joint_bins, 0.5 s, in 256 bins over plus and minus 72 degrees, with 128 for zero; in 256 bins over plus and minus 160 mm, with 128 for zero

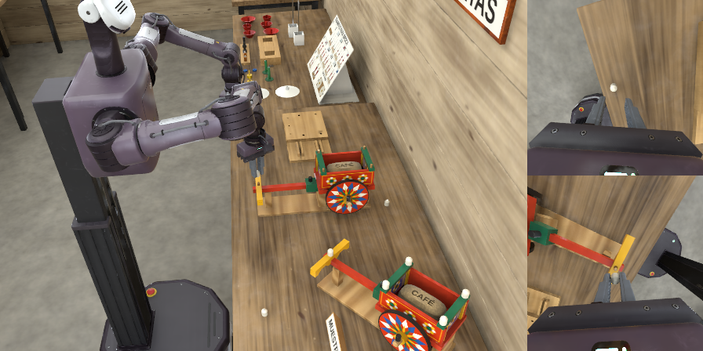R joints 101 3 -110 94 -70 10 61, 418 49 156, 0 0 -100, -87 -50 0, 15. L joints 108 90 -131 97 -67 -3 -12, 354 508 72, 0 0 -100, 94 -33 0, 35. Torso joints 799. Base. Camera 407 -1237 1153, 2 78 -62, 100 -7 -5

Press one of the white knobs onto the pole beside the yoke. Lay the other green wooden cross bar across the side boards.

128 128 128 128 128 128 128 0 126 130 127 127 131 128 125 81 128 128 128 128
